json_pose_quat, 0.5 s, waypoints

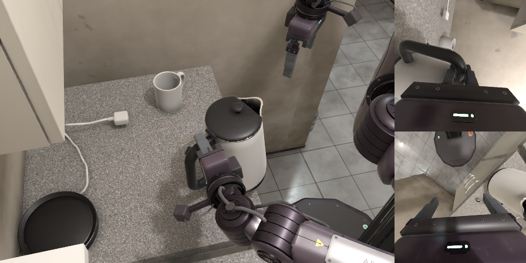R 305 37 267, 0 0 -100, 0 100 0, 110. L 379 346 223, 74 -63 -23, 27 -4 96, 24. Camera 129 758 865, 34 -53 -78, -85 -53 0
{"right": {"position": [0.305, 0.037, 0.267], "rotation": [0.001, 0.000, -1.000, 0.001], "gripper": 0.110}, "left": {"position": [0.379, 0.346, 0.223], "rotation": [0.580, 0.685, 0.382, 0.220], "gripper": 0.024}}

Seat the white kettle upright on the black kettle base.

{"right": {"rotation": [0.000, 0.000, -1.000, 0.001]}, "left": {"position": [0.392, 0.367, 0.225], "rotation": [0.572, 0.647, 0.436, 0.254], "gripper": 0.000}}
